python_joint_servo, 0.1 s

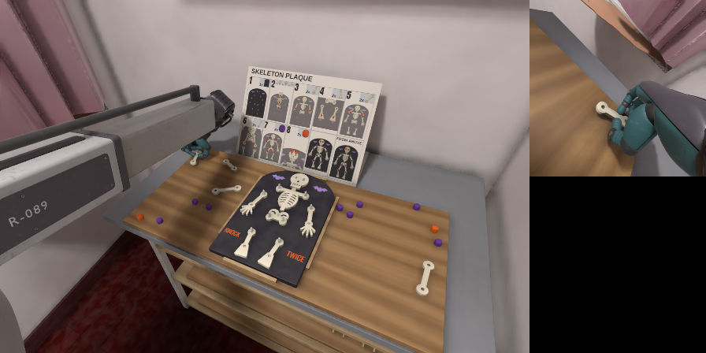R joints -27 75 308 38 -79 -101, 658 437 782, 0 0 -100, -48 88 0, 0, tips 18 36 104, 19 59 104, 7 32 77, -8 29 70, -17 31 61. Torso joints 691. Base. Camera 297 -323 1382, 49 57 -66, 72 -69 -6
arm.servo_j([-0.473, 1.303, 0.308, 0.659, -1.381, -1.756])
arm.gripper.move(0.000)
arm.move_thumb(0.018, 0.036, 0.104)
arm.move_index(0.019, 0.059, 0.104)
arm.move_middle(0.007, 0.032, 0.077)
arm.move_ring(-0.008, 0.029, 0.070)
arm.move_little(-0.017, 0.031, 0.061)
torso.move(0.691)
base.move(0.000, 0.000, 0.000)

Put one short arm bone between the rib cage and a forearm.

arm.servo_j([-0.468, 1.330, 0.299, 0.656, -1.398, -1.733])
arm.move_thumb(0.018, 0.040, 0.102)
arm.move_index(0.020, 0.056, 0.102)
arm.move_middle(0.007, 0.032, 0.075)
arm.move_ring(-0.008, 0.029, 0.068)
arm.move_little(-0.016, 0.031, 0.061)
